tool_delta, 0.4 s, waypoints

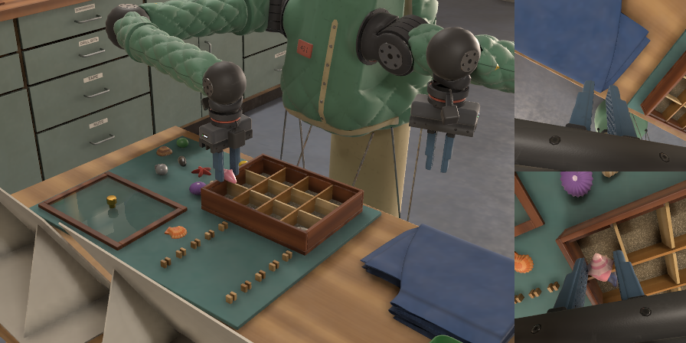R -66 725 1337, 0 100 1, 74 -1 68, 32. L 328 591 1123, 0 100 0, -92 0 40, 16. Base. Camera 822, 0 48 88, 100 0 0

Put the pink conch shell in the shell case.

R369513499501500485496 L500500500500500500500 B500500500
